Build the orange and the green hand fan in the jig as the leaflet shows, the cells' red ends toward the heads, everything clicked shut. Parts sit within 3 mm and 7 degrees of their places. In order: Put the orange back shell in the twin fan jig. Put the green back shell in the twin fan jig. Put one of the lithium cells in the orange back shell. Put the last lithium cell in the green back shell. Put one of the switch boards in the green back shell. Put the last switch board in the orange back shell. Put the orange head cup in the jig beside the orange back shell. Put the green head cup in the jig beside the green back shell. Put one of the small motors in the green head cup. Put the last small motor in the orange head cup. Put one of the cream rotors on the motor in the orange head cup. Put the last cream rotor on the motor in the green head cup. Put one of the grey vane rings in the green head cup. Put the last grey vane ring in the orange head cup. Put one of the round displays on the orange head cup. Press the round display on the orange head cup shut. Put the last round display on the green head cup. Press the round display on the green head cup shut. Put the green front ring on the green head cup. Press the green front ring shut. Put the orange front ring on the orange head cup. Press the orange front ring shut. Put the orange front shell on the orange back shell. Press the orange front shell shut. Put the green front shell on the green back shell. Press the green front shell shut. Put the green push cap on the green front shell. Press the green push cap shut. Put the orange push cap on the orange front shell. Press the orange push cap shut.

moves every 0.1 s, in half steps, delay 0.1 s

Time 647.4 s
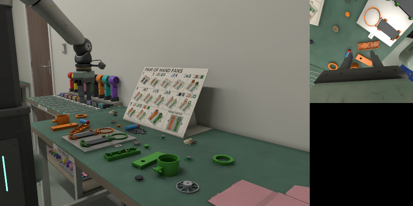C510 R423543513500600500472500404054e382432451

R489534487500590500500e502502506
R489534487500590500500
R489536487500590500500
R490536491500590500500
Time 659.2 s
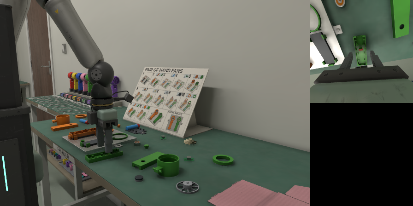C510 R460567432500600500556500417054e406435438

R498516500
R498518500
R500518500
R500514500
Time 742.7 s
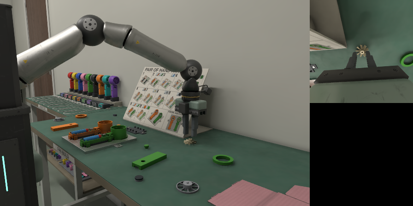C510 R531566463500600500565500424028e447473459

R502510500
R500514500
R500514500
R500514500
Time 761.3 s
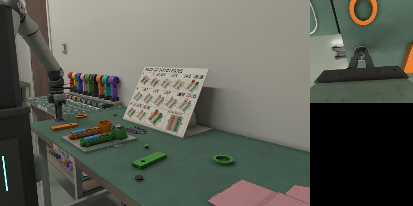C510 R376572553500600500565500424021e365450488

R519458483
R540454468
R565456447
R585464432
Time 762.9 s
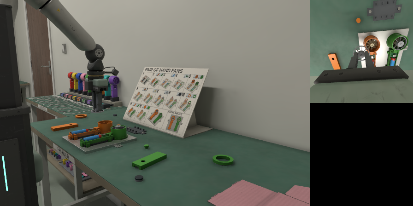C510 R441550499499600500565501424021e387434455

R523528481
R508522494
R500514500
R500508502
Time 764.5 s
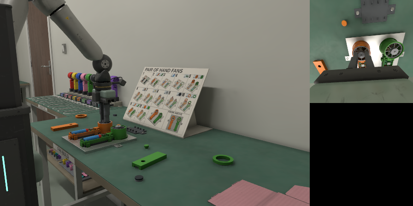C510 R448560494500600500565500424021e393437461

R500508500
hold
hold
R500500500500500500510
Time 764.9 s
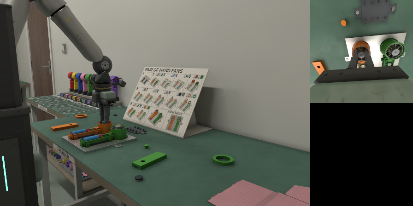C510 R447561494500600500565500424021e394437462

R500500500500500500508
hold
R500488502
R500474506
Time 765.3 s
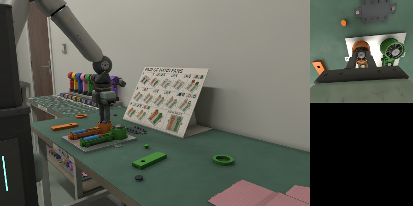C510 R447561494500600500565500424029e394437462

R499464528
R497464554
R496476584
R495490606500500500505
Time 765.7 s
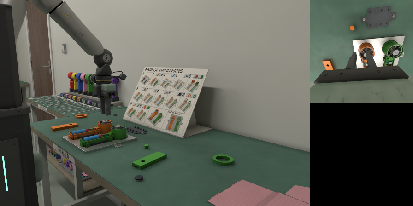C510 R447554502500600500565500424029e391436461

R494502618
R492506621
R494510620
R494512620
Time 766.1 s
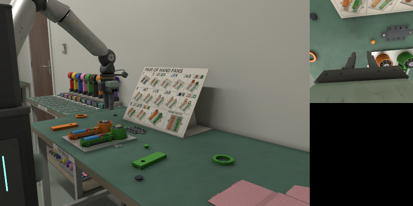C510 R446554528500600500565500424034e392443475

R494516618
R494518616
R494520616
R494522612
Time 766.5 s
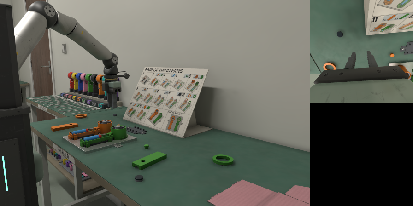C510 R445557555500600499565500424034e394455491

R495528594
R498530574
R498528546
R499524522
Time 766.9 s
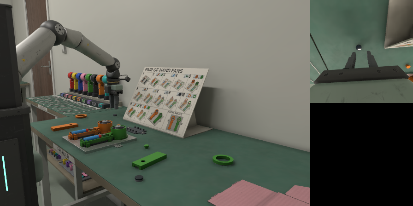C510 R444563574500600499565500424034e397470503

R500514506
hold
hold
hold
R500506500
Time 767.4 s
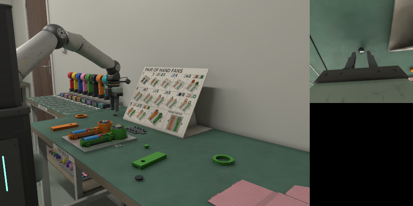C510 R444566575500600500565500424034e397474506

R502514502
R502520502
R502522500
R500520500
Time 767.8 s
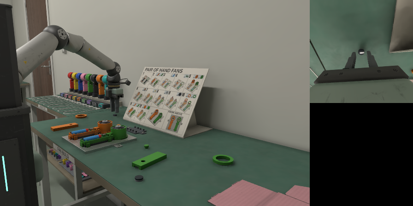C510 R444568576500600500565500424034e398475506

R500516500
R500510500
R500508500
hold
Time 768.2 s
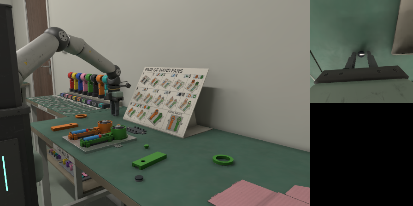C510 R444572575500600500565500424034e398476507

hold
R500500500500500500466
hold
hold
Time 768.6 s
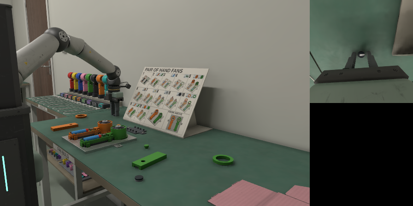C510 R444572576500600500565500424032e398477507

hold
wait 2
R500486500
R500470494
R503456470
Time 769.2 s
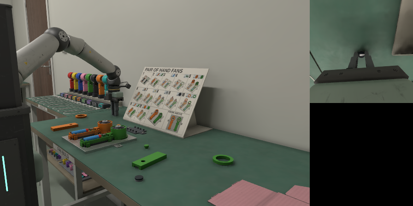C510 R444572576500600500565500424021e398476507

R503450442
R504450412
R505458390
R506464378
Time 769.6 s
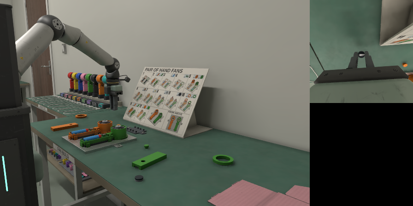C510 R445561564500600500565500424021e396463498

R508466375
R508468375
R506470376
R506472376
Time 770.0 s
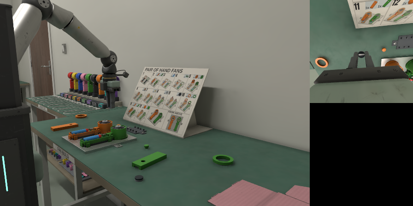C510 R446554537500600501565500424021e393447481

R508476375
R508484377
R506492384
R503510406
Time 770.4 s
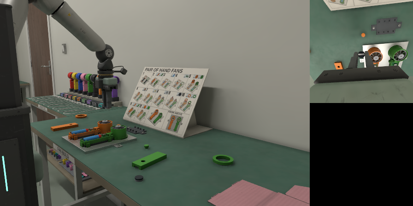C510 R447549509500600501565500424021e390437463

R503526436
R502530468
R501524488
R500514500
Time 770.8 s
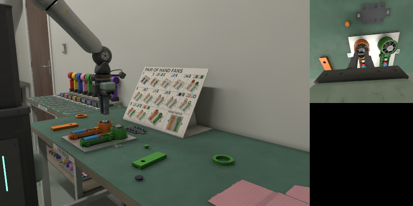C510 R447553494500600500565500424021e390435457

R500506502
R500502502
hold
hold
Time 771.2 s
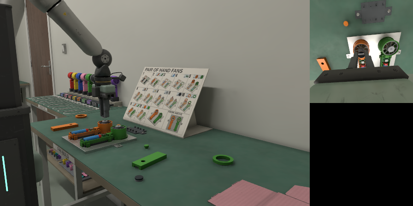C510 R448555494500600500565500424021e391435458

R500506500
R500512500
R500512498
R500510498
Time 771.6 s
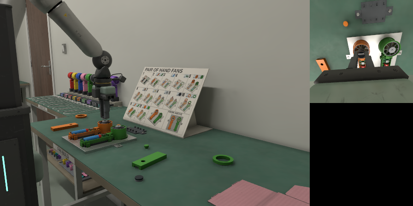C510 R448557494500600500565500424021e391436459

R500508500
R500508500
R500506500
R500506500
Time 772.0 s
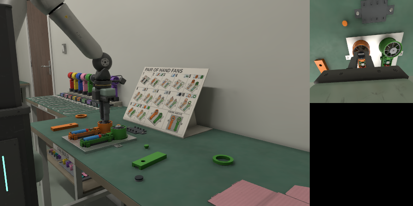C510 R447558494500600500565500424021e392436460

hold
hold
hold
R500502500500500500510
R500502500500500500507
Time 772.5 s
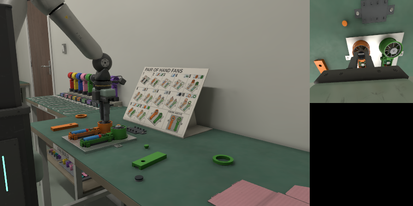C510 R448559494500600500565500424021e392437460

hold
hold
R500496500
R500488500
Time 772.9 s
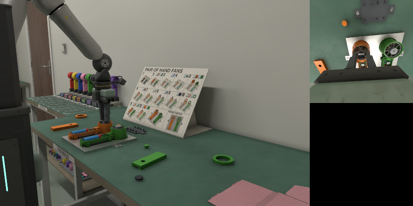C510 R448559494500600500565500424028e393437461

R500484500
R500488500
R500494500
hold
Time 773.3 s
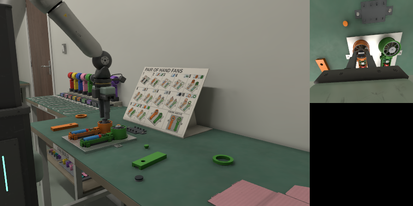C510 R447556494500600500565500424028e391436459

hold
R500500500500500500472
hold
hold
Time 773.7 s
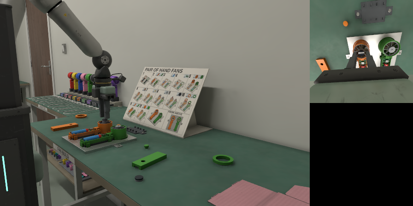C510 R447556494500600500565500424019e391436459

hold
hold
R500506500
R500510500
R500512500
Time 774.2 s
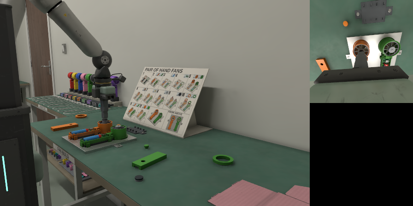C510 R448556494500600500565500424000e392436459

R500512500
R500516500
R500520498
R500524498
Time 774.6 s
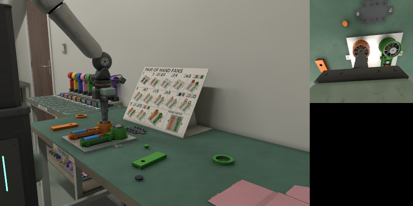C510 R448558494500600500565500424000e392436460

R498528498
R500528498
hold
hold
R500514498
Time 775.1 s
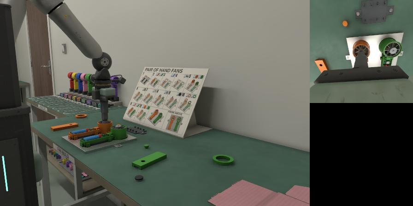C510 R447558494500600501565500424000e392436460

R500500498
R500486498
R504474492
R513470471
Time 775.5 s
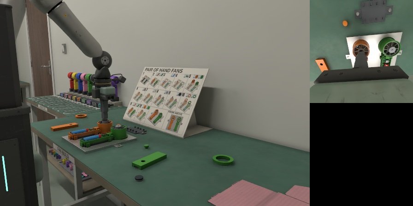C510 R448556494500600500565500424000e391436459

R523472445500500500534
R534482418
R543492402
R547500396
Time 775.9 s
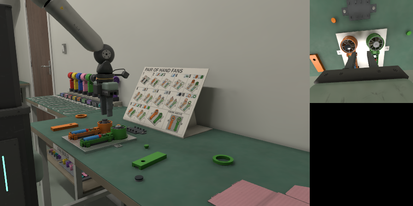C510 R453551480500600500565500424034e391434452

R547504392
R547508390
R547510392
R547512392
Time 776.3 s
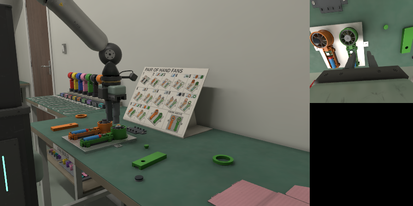C510 R463552455500600500565500424034e395433447

R545514392
R547514392
R547514394
R547516394
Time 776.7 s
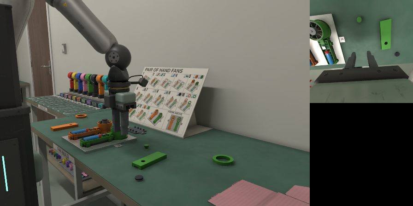C510 R474555431500600500565501424034e405436445

R545518392
R545522394
R543524400
R538524416
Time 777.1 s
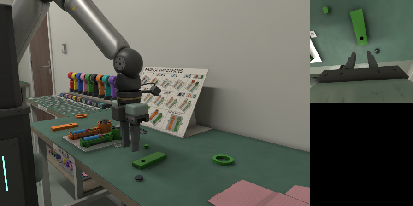C510 R483559408500600500565501424034e420442440

R529526433
R518526457
R509522478
R504512494
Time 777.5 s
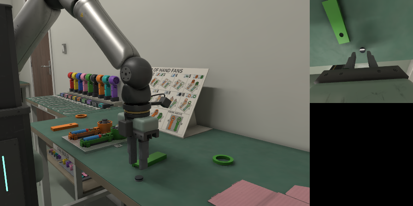C510 R489565395500600500565501424034e430448434

hold
hold
hold
R500508500
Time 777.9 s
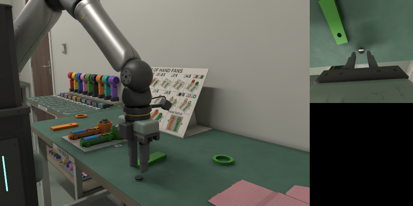C510 R489566395500600500565500424034e431449434

R500516500
R500522500
R500522500
R500520500
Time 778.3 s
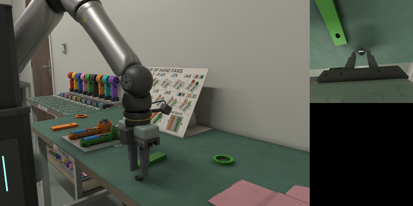C510 R489569395500600500565500424034e433450434

R500516500
R500512500
R500508500
hold
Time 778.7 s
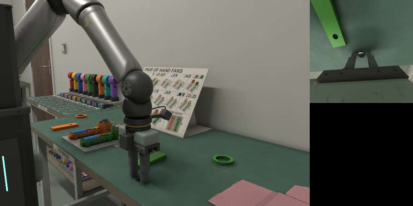C510 R489572395500600500565500424034e435452433

hold
R500500500500500500466
hold
hold
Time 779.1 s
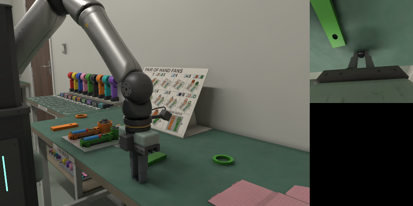C510 R489573395500600500565500424021e435452433

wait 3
R500488500
R498474502
R493460518
R488452541
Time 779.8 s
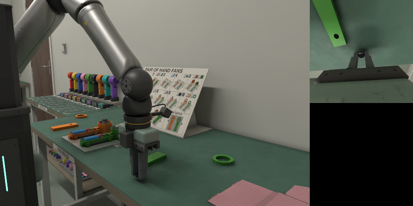C510 R489570395500600500565500424021e434451433

R479454569
R470460592
R467466604
R467470608
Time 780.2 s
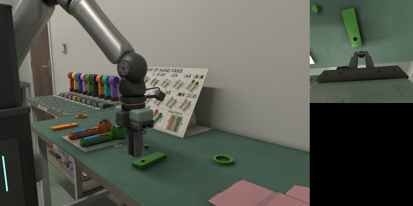C510 R485560409500600500565500424021e422443440

R465472608
R465472608
R465474608
R465476610
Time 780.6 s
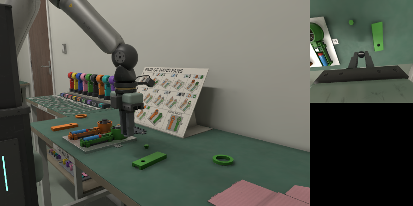C510 R477554433500600500565500424021e408438446

R465480610
R467484608
R467490604
R469500598
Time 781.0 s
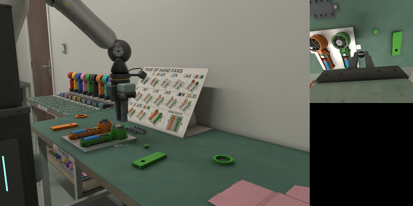C510 R470549457500600500565500424021e399435450

R478516573
R484528549e509508520
R493528524
R498522506
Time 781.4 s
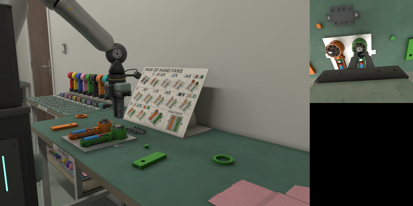C510 R465552474500600500565500424021e397436455

R500512500
R500506500
hold
hold
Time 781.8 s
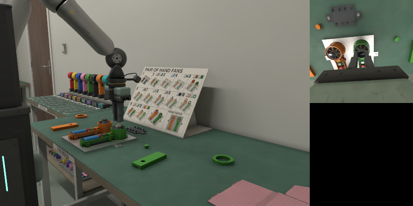C510 R464555475500600500565500424021e399437456

hold
R500506498
R500512496
R498512498
R498510500
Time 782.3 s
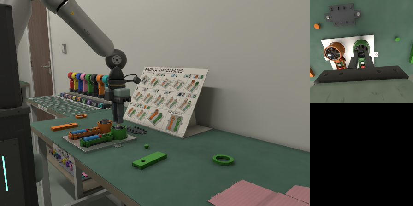C510 R464556474500600500565500424021e400437457

R500508500
R502508500
R500506500
R500504500
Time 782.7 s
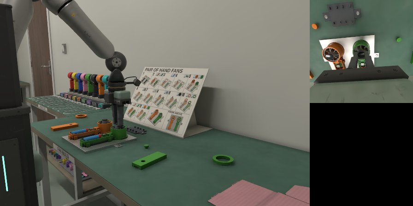C510 R464558474500600500565500424021e401438458

hold
R500502500
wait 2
R500502500500498500510
R500502500500498500508
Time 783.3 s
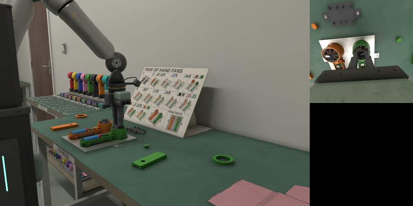C510 R464559474500600500565500424023e401438458

R500502500500500500500
hold
R500496500
R500486500
R500484500
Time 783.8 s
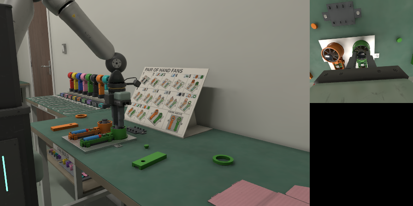C510 R464559474500600500566500425029e401438458

R500488498
R500494498
hold
hold
